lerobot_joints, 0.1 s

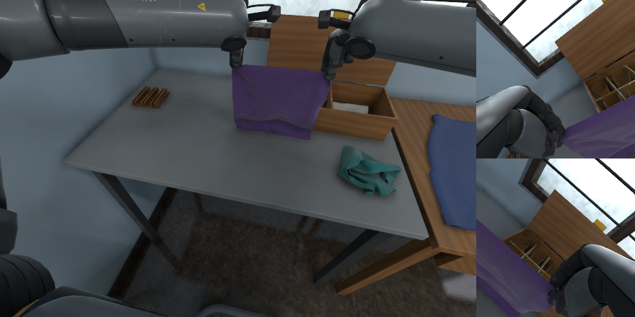R joints 99 64 -83 104 73 -65 65, 662 -104 252, 6 1 -100, 100 7 6, 0, tips 18 47 121, 24 58 125, 6 51 121, -14 43 56. L joints 103 64 -89 105 68 -71 78, 671 132 257, 11 2 -99, -98 -16 -11, 0, tips 16 -46 121, 24 -54 124, 6 -48 121, -14 -43 57. Torso joints 536. Base. Head 12 49. Camera 127 16 508, 65 13 -75, 20 -98 0
{"right_j1.pos": 99.4, "right_j2.pos": 63.9, "right_j3.pos": -83.4, "right_j4.pos": 104.4, "right_j5.pos": 72.7, "right_j6.pos": -65.3, "right_j7.pos": 64.7, "right_grip.pos": 0, "right_thumb_x.pos": 18.2, "right_thumb_y.pos": 46.8, "right_thumb_z.pos": 120.5, "right_index_x.pos": 24.4, "right_index_y.pos": 57.6, "right_index_z.pos": 124.5, "right_middle_x.pos": 5.6, "right_middle_y.pos": 51.1, "right_middle_z.pos": 121.2, "right_ring_x.pos": -13.6, "right_ring_y.pos": 42.8, "right_ring_z.pos": 56.1, "left_j1.pos": 102.8, "left_j2.pos": 64.0, "left_j3.pos": -88.6, "left_j4.pos": 104.5, "left_j5.pos": 67.7, "left_j6.pos": -70.7, "left_j7.pos": 78.1, "left_grip.pos": 0, "left_thumb_x.pos": 16.3, "left_thumb_y.pos": -45.9, "left_thumb_z.pos": 121.1, "left_index_x.pos": 24.1, "left_index_y.pos": -54.1, "left_index_z.pos": 124.1, "left_middle_x.pos": 5.6, "left_middle_y.pos": -48.3, "left_middle_z.pos": 121.3, "left_ring_x.pos": -13.6, "left_ring_y.pos": -43.0, "left_ring_z.pos": 56.7, "t1.pos": 535.7, "forward.pos": 0.0, "left.pos": 0.0, "turn_left.pos": 0.0, "pan.pos": 11.6, "tilt.pos": 48.7}

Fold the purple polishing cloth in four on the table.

{"right_j1.pos": 98.4, "right_j2.pos": 66.2, "right_j3.pos": -83.3, "right_j4.pos": 109.2, "right_j5.pos": 71.8, "right_j6.pos": -66.0, "right_j7.pos": 67.1, "right_grip.pos": 0, "right_thumb_x.pos": 19.9, "right_thumb_y.pos": 63.0, "right_thumb_z.pos": 112.2, "right_index_x.pos": 23.4, "right_index_y.pos": 44.1, "right_index_z.pos": 119.2, "right_middle_x.pos": 5.6, "right_middle_y.pos": 45.4, "right_middle_z.pos": 118.2, "right_ring_x.pos": -13.5, "right_ring_y.pos": 42.8, "right_ring_z.pos": 56.0, "left_j1.pos": 101.8, "left_j2.pos": 66.6, "left_j3.pos": -88.3, "left_j4.pos": 109.3, "left_j5.pos": 67.3, "left_j6.pos": -71.0, "left_j7.pos": 79.6, "left_grip.pos": 0, "left_thumb_x.pos": 20.1, "left_thumb_y.pos": -64.2, "left_thumb_z.pos": 112.0, "left_index_x.pos": 23.3, "left_index_y.pos": -41.4, "left_index_z.pos": 118.6, "left_middle_x.pos": 5.6, "left_middle_y.pos": -42.8, "left_middle_z.pos": 118.0, "left_ring_x.pos": -13.4, "left_ring_y.pos": -43.1, "left_ring_z.pos": 56.6, "t1.pos": 535.8, "forward.pos": 0.0, "left.pos": 0.0, "turn_left.pos": 0.0, "pan.pos": 11.6, "tilt.pos": 48.6}
